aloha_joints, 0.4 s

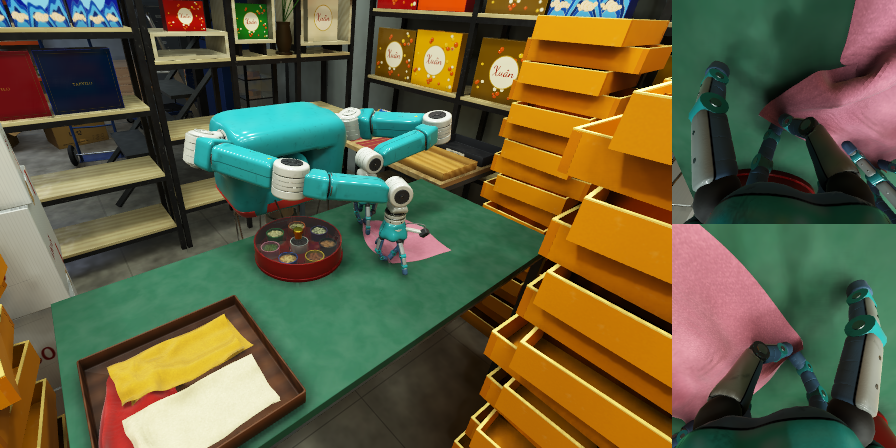R joints 99 -1 -81 44 -88 82 -12, 508 97 11, 5 -1 -100, -25 -97 0, 0, tips 0 4 119, 81 0 119, 0 16 119, -85 0 118. L joints 92 54 -85 134 -92 77 158, 319 149 28, 0 0 -100, 50 87 0, 0, tips 0 1 123, 75 0 122, 0 -8 127, -75 0 122. Torso joints 318. Base. Camera 1097 -560 648, -68 52 -52, 59 81 4
[1.603, 0.943, -1.484, 2.335, -1.605, 1.349, 2.766, 0.00, 0.000, 0.001, 0.123, 0.075, 0.000, 0.122, 0.000, -0.008, 0.127, -0.075, 0.000, 0.122, 1.721, -0.012, -1.416, 0.770, -1.537, 1.431, -0.203, 0.00, 0.000, 0.004, 0.119, 0.081, 0.000, 0.119, 0.000, 0.016, 0.119, -0.085, 0.000, 0.118, 0.318, 0.000, 0.000, 0.000]

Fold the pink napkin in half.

[1.612, 0.956, -1.473, 2.339, -1.586, 1.354, 2.756, 0.00, 0.000, -0.026, 0.100, 0.076, 0.000, 0.122, 0.000, 0.036, 0.085, -0.076, 0.000, 0.122, 1.730, 0.003, -1.412, 0.799, -1.533, 1.439, -0.187, 0.00, 0.000, 0.023, 0.103, 0.075, 0.000, 0.122, 0.000, -0.012, 0.100, -0.080, 0.000, 0.119, 0.318, 0.000, 0.000, 0.000]
